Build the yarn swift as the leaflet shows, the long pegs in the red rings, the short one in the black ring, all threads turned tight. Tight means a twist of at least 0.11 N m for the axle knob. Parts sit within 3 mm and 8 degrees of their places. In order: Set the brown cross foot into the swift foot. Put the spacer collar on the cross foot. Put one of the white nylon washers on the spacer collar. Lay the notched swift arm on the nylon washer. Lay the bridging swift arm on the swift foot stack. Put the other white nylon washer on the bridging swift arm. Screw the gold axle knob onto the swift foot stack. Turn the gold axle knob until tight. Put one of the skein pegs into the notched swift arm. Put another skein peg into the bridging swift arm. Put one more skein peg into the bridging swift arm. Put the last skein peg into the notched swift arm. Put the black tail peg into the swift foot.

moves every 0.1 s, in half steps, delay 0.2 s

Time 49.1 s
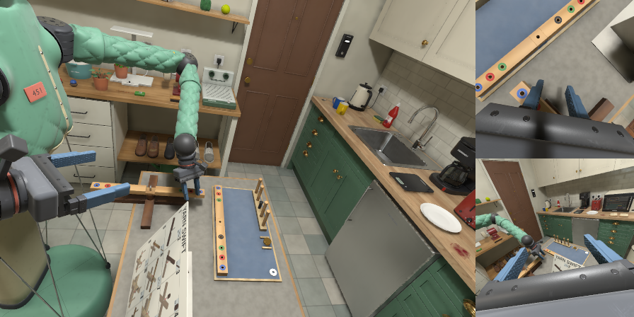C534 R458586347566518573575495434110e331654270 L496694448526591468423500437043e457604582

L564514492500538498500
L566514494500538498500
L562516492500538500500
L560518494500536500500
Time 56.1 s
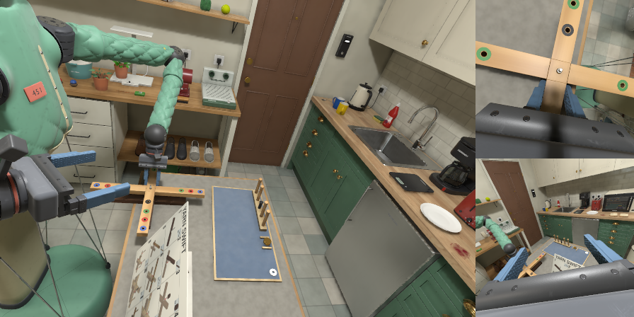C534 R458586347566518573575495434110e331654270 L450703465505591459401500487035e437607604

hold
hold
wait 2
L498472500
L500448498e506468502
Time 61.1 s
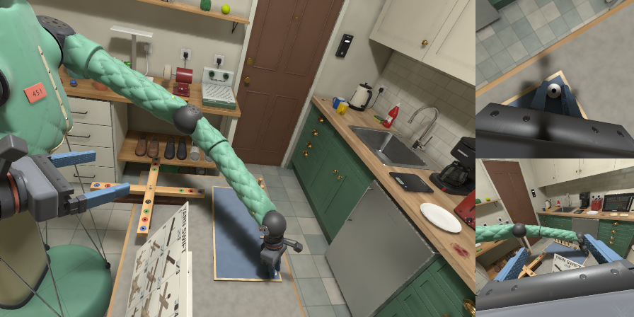C534 R458586347566518573575495434110e331653270 L581715388528594479441500419027e476623482

hold
L488470507
L475444514
L452432531
L425442543
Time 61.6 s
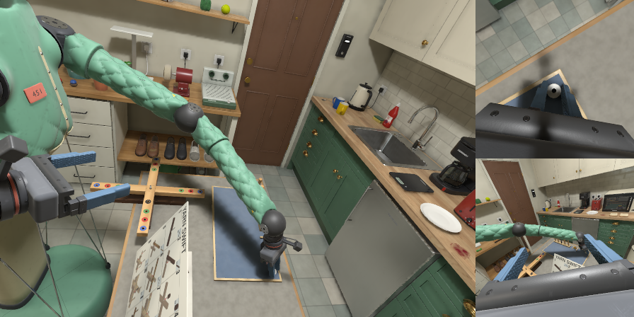C534 R459586347566518573575495434110e331653270 L580712389529593479441500419027e477622484

L411452552
L405460552500500502500
L403470553
L401476553e497472580
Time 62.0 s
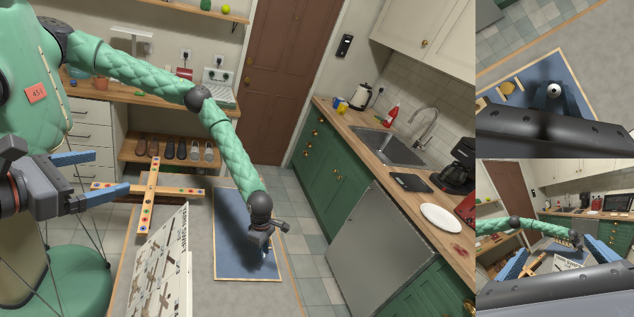C534 R458585347566518573575495434110e331654270 L564700397529593479441500419027e481612507

L401478555500498502500
L401478555
L400482557
L402482557
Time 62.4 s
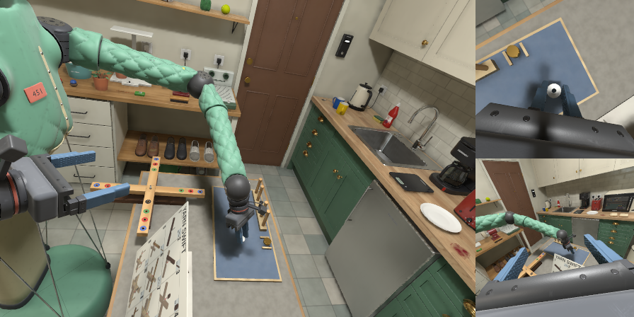C534 R458586347566517573575495434110e330654270 L544696407529593479442500419027e480605527

L401486555
L400488557e484494557
L399488555500498502500e482490559
L401490555e480496557
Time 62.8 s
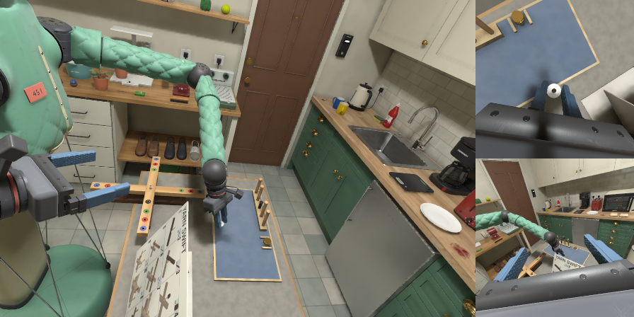C534 R458586347566518573575495434110e331654270 L523692419529593479442500419027e476602545

L401492555e478500558
L401492555e478500554
L398492557e476500554
L402494557500498500500e473508552
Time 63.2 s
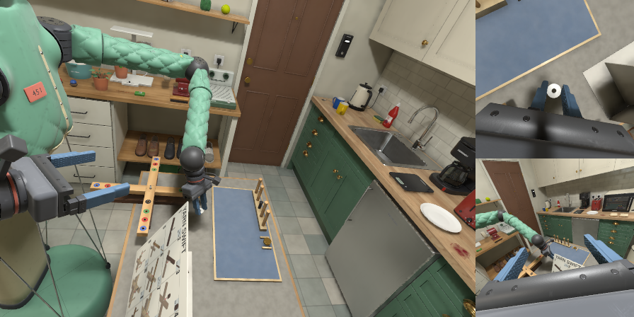C534 R458586347566518573575495434110e330654270 L503691429529593479443500418027e471600558

L400494557e472508554
L400496557e471508550
L399496555e471508546
L399500555e469514544
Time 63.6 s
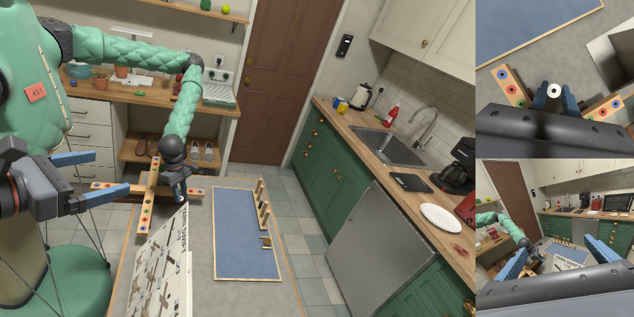C534 R458586347566518573575495434110e330654270 L482689440530593479443500418027e465601571

L405500552e469514542
L411504552e468516538
L429508541500498502500
L446510530
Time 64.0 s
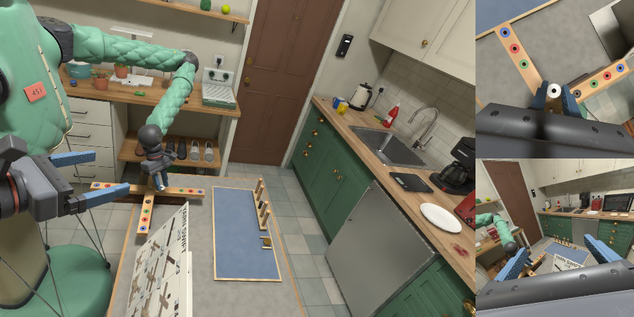C534 R458586347566518573575495434110e330654270 L462690451530593479443500418027e458603582

L471508514
L490502505
hold
hold
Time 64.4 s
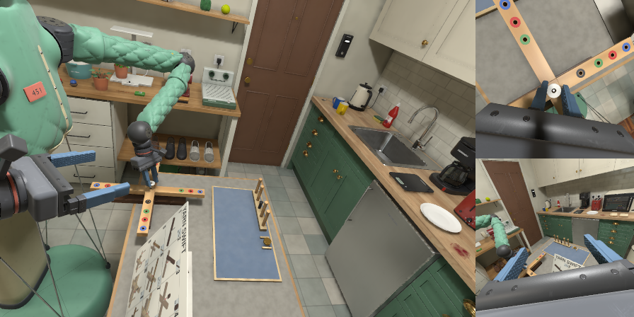C534 R458585347566518573575495434110e331654270 L453691456529594480444499417027e453607587

L494508502
L492520503
L494524502500500498500e502514494
L498522502
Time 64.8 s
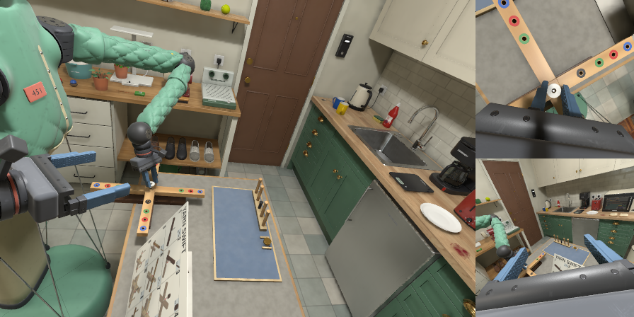C534 R458586347566518573575495434110e331654270 L452693456529594480444499417027e453607587

L498518502
L496516502
L498508502
hold
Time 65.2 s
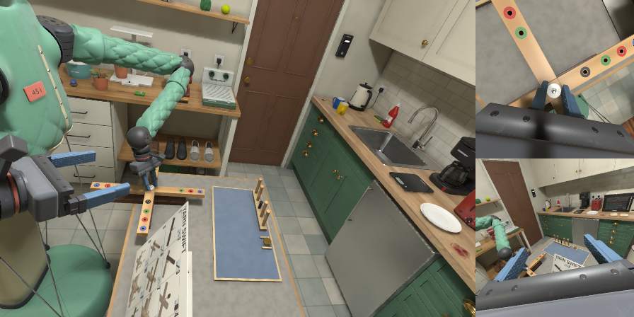C534 R458586347566518573575495434110e330654270 L452698456530593480444500417027e452611587

hold
L498500502500500500511
hold
hold
hold
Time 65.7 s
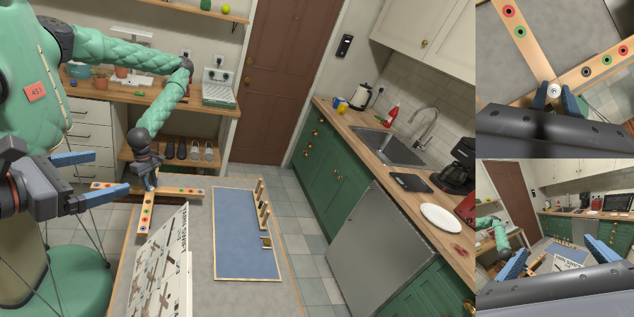C534 R458586347566518573575495434110e330654270 L452698456530593480444500417027e452612587

hold
hold
L510482497500494502500
L528468494502488502500e519476485
L553470486502478504503e526478472
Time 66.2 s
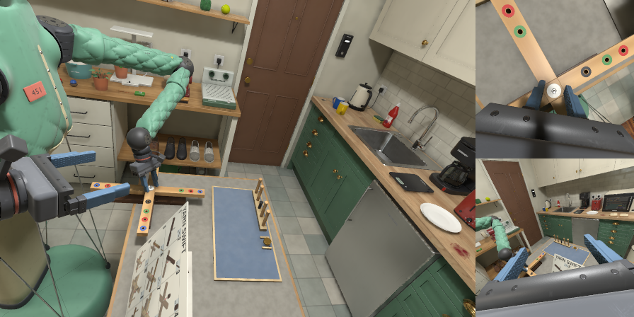C534 R458586347566518573575495434110e330654270 L452698456529594480444500417038e452612587

L573482481502468506500e528492462
L581492479502462506500e529500458
L583496480502462506500e529502452
L583496480502462506500e527506454
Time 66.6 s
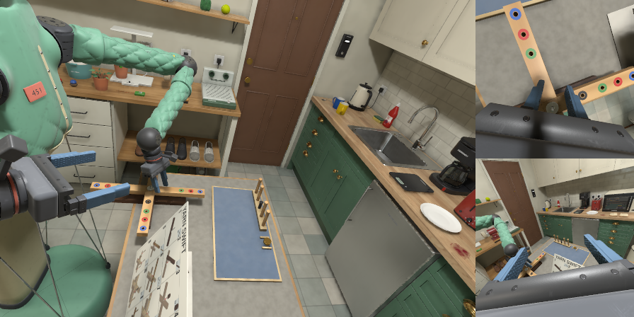C534 R458586347566518573575495434110e331654270 L463694453529595486457499409041e456608582

L583496480502462506500e527506452
L583498478500462506500e527508450
L581498479500462506500
L583500476500462506500
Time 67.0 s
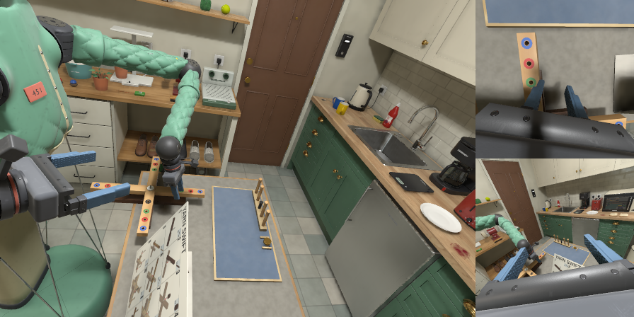C534 R458586347566518573575495434110e331654270 L483694448526596497488500401041e462609573

L583500476500462506500
L585500476498462506500e522512446
L581500479498462506500e522510444
L581500479498462504500e520514445
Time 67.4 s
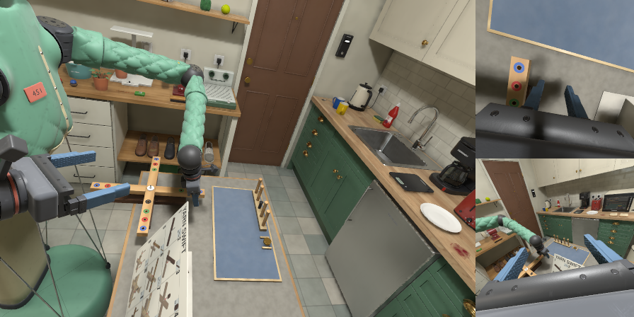C534 R458586347566518573575495434110e331654270 L501694443521598504516500401041e467612564

L579502477496462504500e518518443
L582502474496462504500
L581502477496464506500
L581504477496464504500
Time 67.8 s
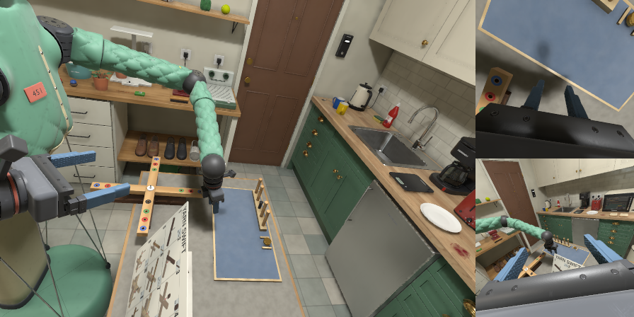C534 R458586347566518573575495434110e330654270 L519695438515599507543500410041e471614553

L583504476496462504500
L581504477494462504500
L582504474494462504500
L580506475494464502500
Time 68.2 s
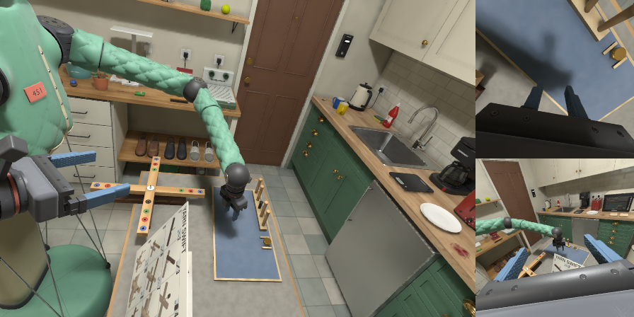C534 R459586347566518573575495434110e330654270 L535696434509599508563500423041e474617541

L580506475494462502500
L582508474494462502500
L582510474494462500500
L580514475494464500500
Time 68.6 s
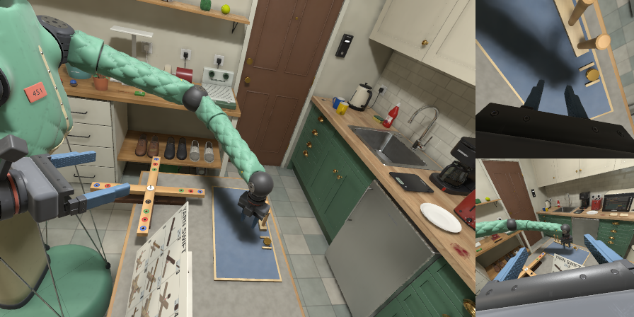C534 R458586347566518573575495434110e330654270 L555699428502600505584501446041e477620526

L577516477494466500500
L559518482496474498500
L539520487498482498500
L518512495498490498500
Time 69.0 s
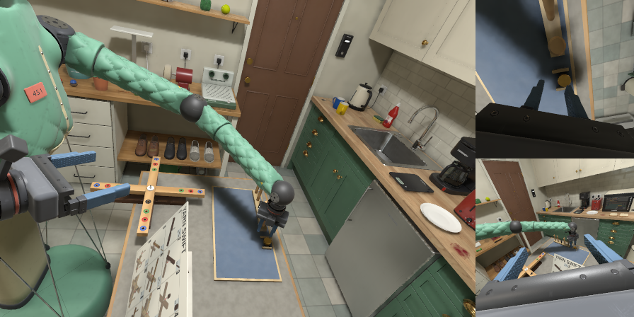C534 R459586347566518573575495434110e330654270 L571702423500600501595501467041e478622506

hold
hold
hold
L498520502
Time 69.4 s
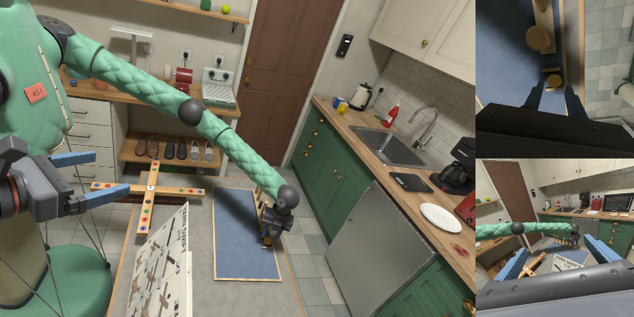C534 R458586347566518573575495434110e330654270 L576705421500600500597500476041e478623498

L498540500
L496544500
L496530502
L496514502
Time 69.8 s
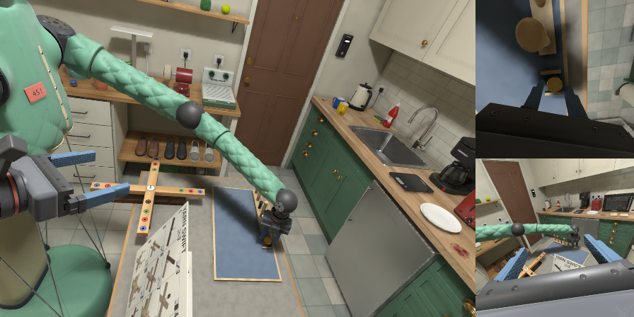C534 R458586347566518573575495434110e330654270 L576710421500600500597500476041e477625495

hold
hold
L496496502500500500460
L496496502
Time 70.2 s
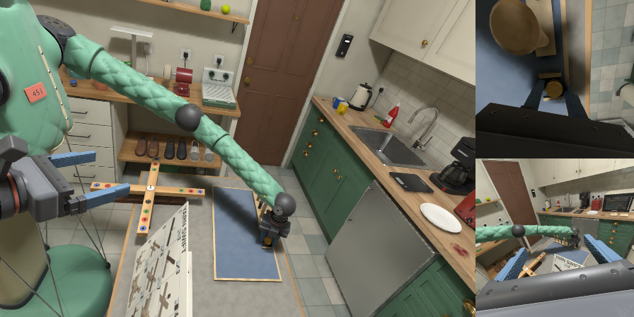C534 R458586347566518573575495434110e330654270 L577715421500600500597500476041e476627493

hold
hold
hold
hold
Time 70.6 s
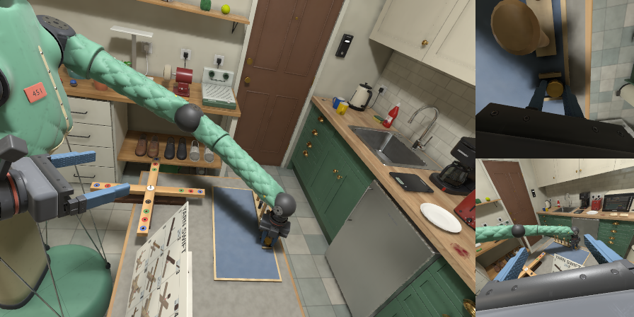C534 R458586347566518573575495434110e330654270 L577715421500600500597500476031e476627493

R496492502 L496492502
R496480502e506480496 L496480502e496484470
R498464502e508464495 L496462502e498468470
R496448504e510452493 L496444502e498456472
R494448504e510452495 L494446502e496458470
R496454502e508454495 L496452502e496460464
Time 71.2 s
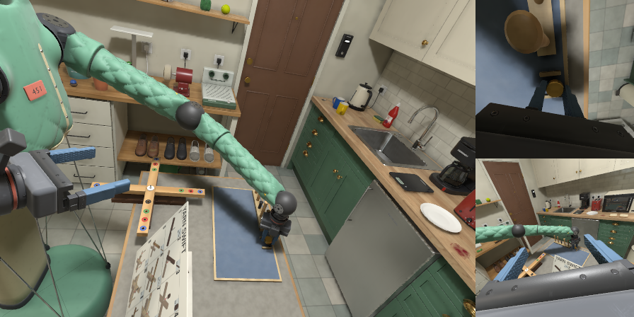C534 R459582347566518573575495434110e331650269 L577711421500600500597500476031e476624494

R498458502e506458498 L496458502e495464462
R498458502e506456498 L498456502e496462464
R498456502e504456498 L496456502e496462464
R496462502e500458500 L496460502e493464460
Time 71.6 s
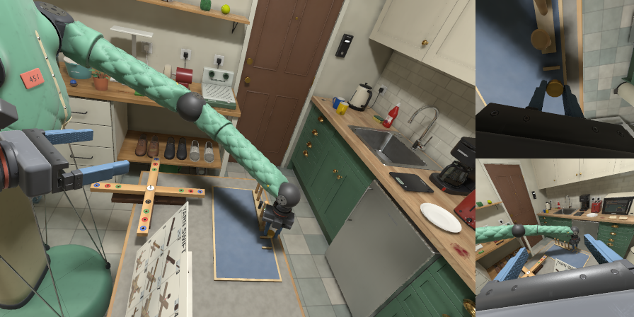C534 R458572347566518573575495434110e332641269 L576701421500600500597500476031e477615495

R496474502e498468502 L496472502e491474458
Le491490458
hold
hold
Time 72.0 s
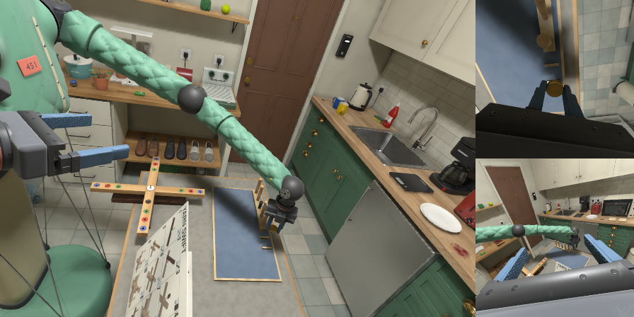C534 R459565347566518573575495434110e331634270 L577694421500600500597500476031e476607494

hold
hold
L478476507
L455462515500498498500
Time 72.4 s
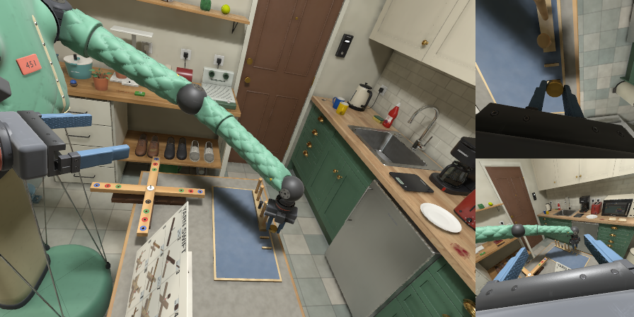C534 R459566347566518573575495434110e330633270 L577694421500600500597500476031e476607494

R494494506 L426462527500494500500
L404474534498492502500
L390482535498492502500
L388488536500494502500
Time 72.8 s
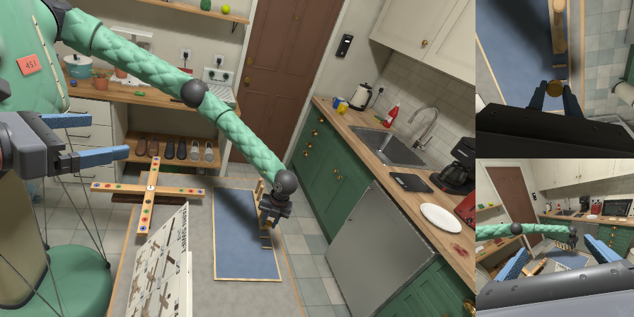C534 R459565347566518573575495434110e330633270 L568690423501600501598499478031e477606509

L388490534500494502500
L386492536500492502500
L386496536500492502500
L384496536500492502500
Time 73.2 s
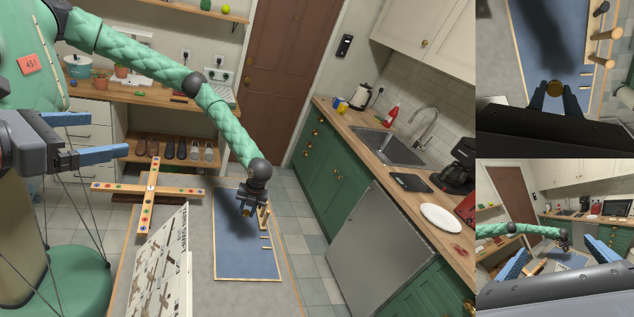C534 R458565347566518573575495434110e330634270 L545687430501600500598499483031e473608533

L386496536500492502500
L388496536500494502500
L388500536500494502500e474512554
L384500538500492502500e472510554
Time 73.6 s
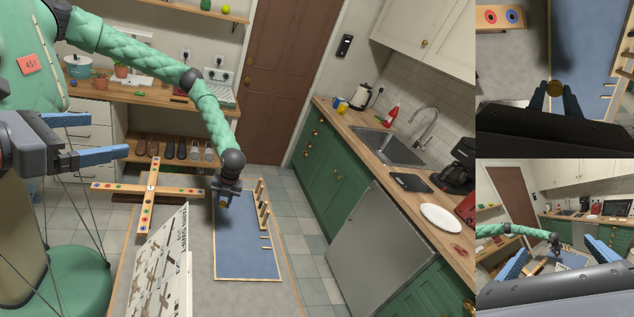C534 R458565347566518573575495434110e330634270 L522686436501600500599499489031e467610549

L386500538500492500500e471512550
L386500536500492500500e469516548
L388502536500492502500e469518544
L390502535500492502500e465522542
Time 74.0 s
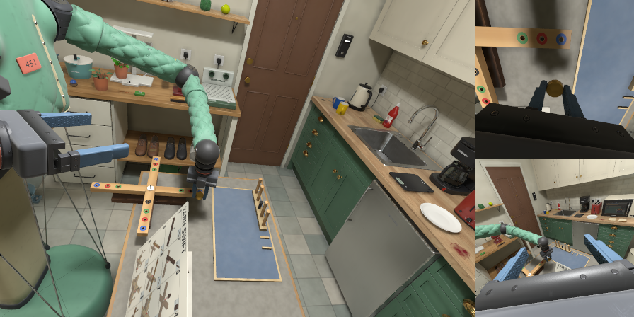C534 R458565347566518573575495434110e330634270 L498687443501600500600499494031e460612563

L402504531e452552535
L414504526500496502500e432592527
L423504523500494500500e417612520
L420506527500494500500e405612516
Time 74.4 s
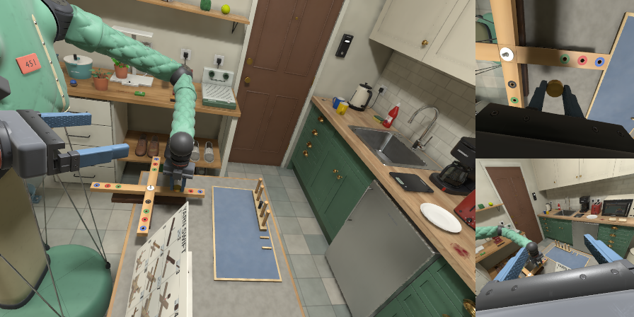C534 R458565347566518573575495434110e330633270 L476688450501600500600499499031e451618573

L416508528500494500500e401606513
L424510525500494500500e410588510
L435514520e428568505
L461510513502498500500e458538501
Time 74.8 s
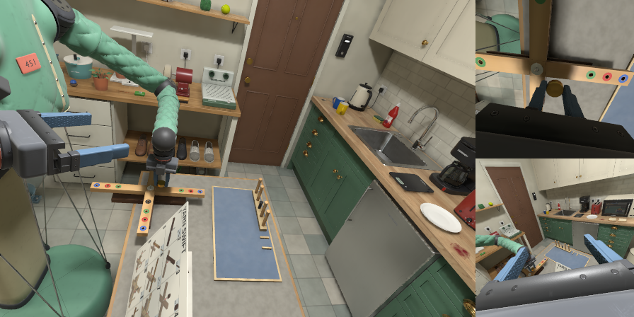C534 R458565347566518573575495434110e330633270 L462689454500600500600500502031e431641578

L482504507
hold
hold
hold
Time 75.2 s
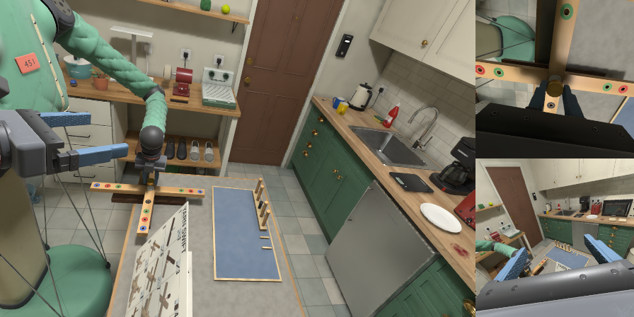C534 R458565347566518573575495434110e331633270 L450691457500600500600500505031e421650579

L496504502
L496514500
L498516500
L498512502
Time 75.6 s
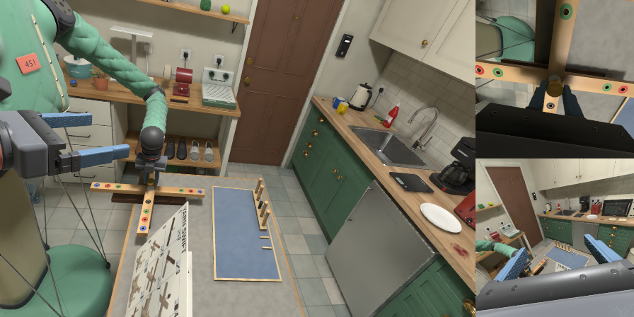C534 R459565347566518573575495434110e331633270 L451692457500600500600500505031e420650579

L498510502
L498508502
hold
L498502502
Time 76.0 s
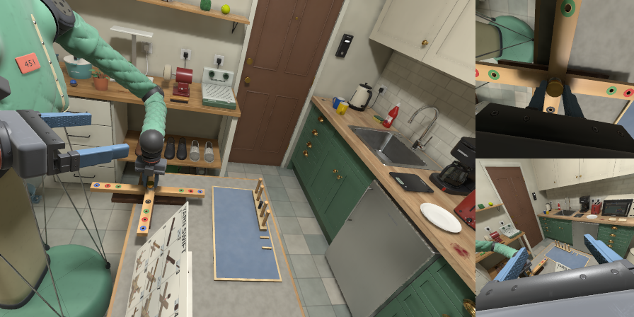C534 R458565347566518573575495434110e331633270 L450696457500600500600500505031e419651578

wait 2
R502526506500500500460 L498502502500546500500
R509558509500500500460 L498502500500592500500
R513584513498500500460 L498502500500610500500e555442510
R515598517498500502460 L500502500500612500500
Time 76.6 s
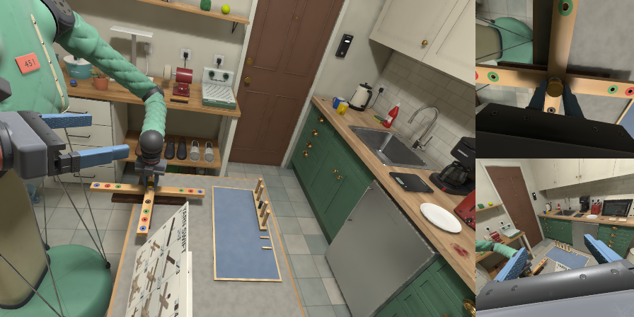C534 R459566347566518573575495434110e330634271 L450696457500600500600500502031e421650579

R515604521498500502460e472522524 L500502502500612500500
R514604525496500502460e473518520 L500502502498612498500
R512604531496500502463e479514517 L498502500498612500500
R511604539496500504500e485514517 L500502500500614500500
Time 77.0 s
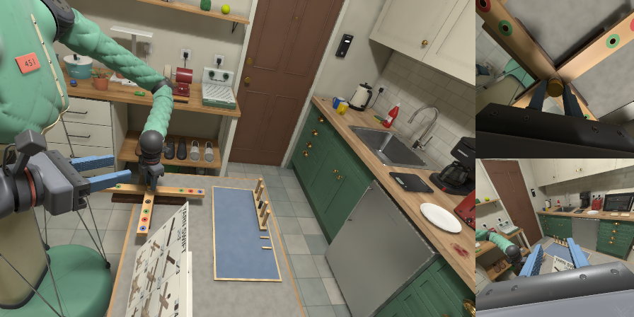C534 R463588351566518573575496434037e323641277 L450696457500600501564501423031e431638581

R507600544494500504500e491510511 L500502500500614500500
R505600548494502506500 L500502500500616500500
R501598552493502509500 L500502500500614500500e545442489
R498594556493500509500 L500502500500612500500
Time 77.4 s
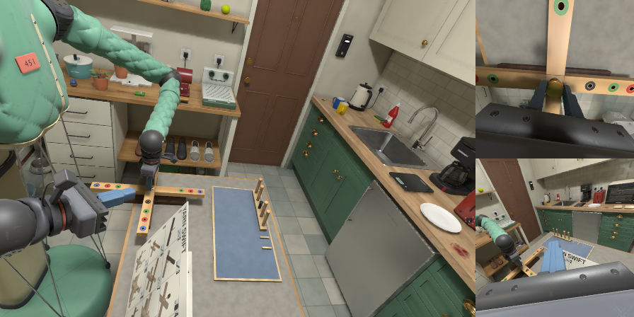C534 R465610358565522573575495434000e318645282 L450696457500600500487500401031e440626581

R492590563493500509500 L500502500500612498500
R488588567491500509500 L498502500500614498500e541442483
R485586569489500511500 L498502500500614500500
R483586571489500511500 L498500500500614500500
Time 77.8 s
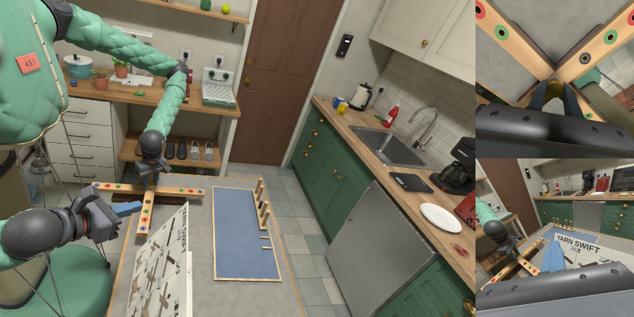C534 R465631370564529571575496434000e318647284 L450696457500600500419500442031e448614580

R479582572489500513500 L498500500500612500500e538440475
R475580572489500513500 L498500500500610500500
R469582572487500513500 L498500498500614500500
R469584570485500513500 L498500500500614500500e536438468
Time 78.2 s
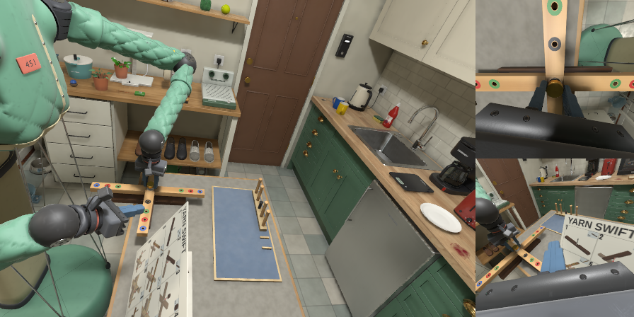C534 R462650385562539568575497434000e319655290 L450696457500600500402500520031e457602576

R466584568485500515500 L498500500500614500500
R464586567487500515500 L498500500500614500500e536432462
R464586561487502515500 L498500500500612500500
R462586559485500515500 L498500500500610500500
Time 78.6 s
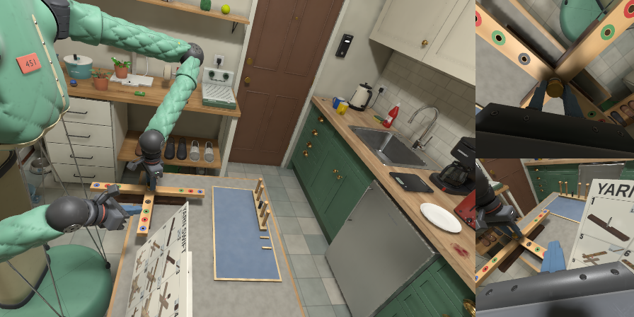C534 R456669400558551563575497434000e317666304 L451696457500600500449500586031e464588570

R460590557485500515500 L498500500500614500500e531434450
R459590553487500515500 L498500500500612500500
R459594549487502517500 L498500500500614498500e528430442
R463594543487500515500 L498500500500606498500
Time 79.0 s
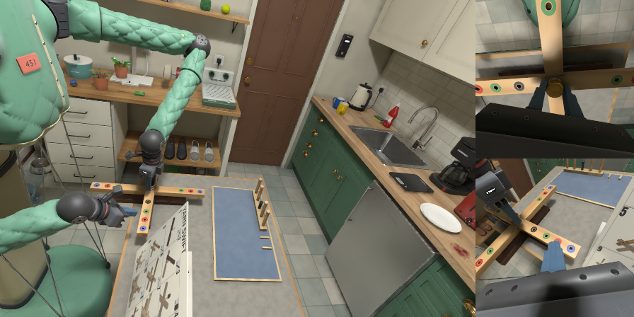C534 R448688412553563557575498434000e312674318 L451696457500600500527500596031e471575562

R480578533489500511500 L498500502500566500500
R499562522493500509500 L498500502500524500510
R519542515496500504500 L498500502500504500507
R529526508
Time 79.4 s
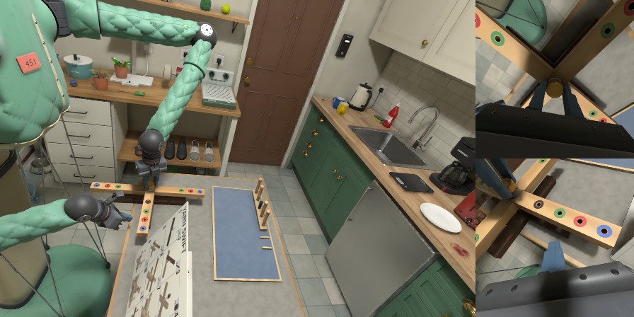C534 R442707421546573551574499433000e308678329 L450696457500600500583500556031e475562552

R526514504
R518506503 L496496500500492500500
R508500501 L496496500500454500500
L496498500500416500500e483550543
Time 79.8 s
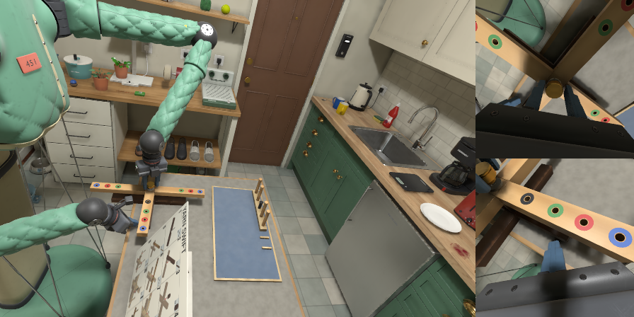C534 R446714423545574550574500433000e313681333 L451697457500600500584500554038e475562551

L496500502500396500500
L498498502500392498500
L498500504500392500500e471568548
L498498502500392500500
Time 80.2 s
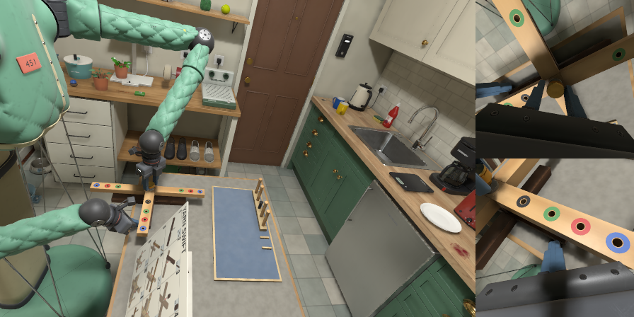C534 R448714423545574550574500433000e314682333 L450696457500600500546500589038e472571559

L498498500500390500500
L498498500500392498500e470560534
L498500500500392498500
L498498500498392500500
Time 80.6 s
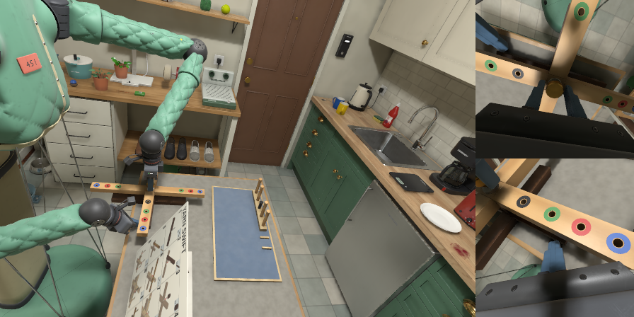C534 R448714423545574550574500433000e314682333 L450696457500600500469500595038e466585568

L498500500498392500500e466560528
L498498500500394498500
L498498500500392500500
L498498500500392500500e467556518
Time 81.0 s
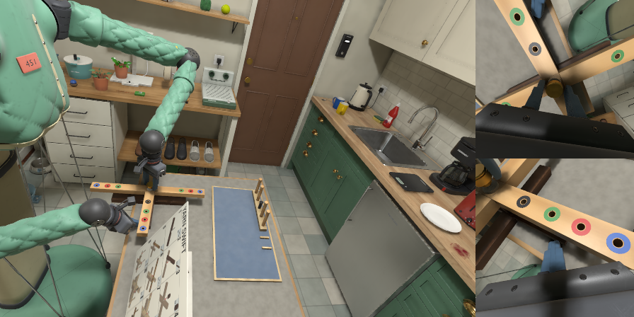C534 R448714423545574550574500433000e314682333 L450696457500600500411500545038e459598575

L498498500500394500500
L498498500500392498500
L498500500500390498500e465554512
L498500500500392500500
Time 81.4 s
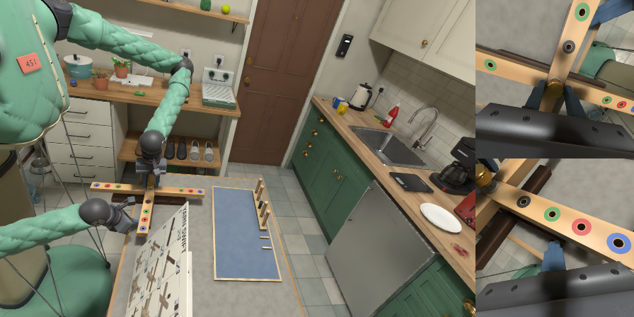C534 R448714423545574550574500433000e314682333 L450696457500600500405500468038e451610579

L498498500500392500500
L498498500500392500500e462554505
L498498500500392498500
L498498500500392498500e462550501
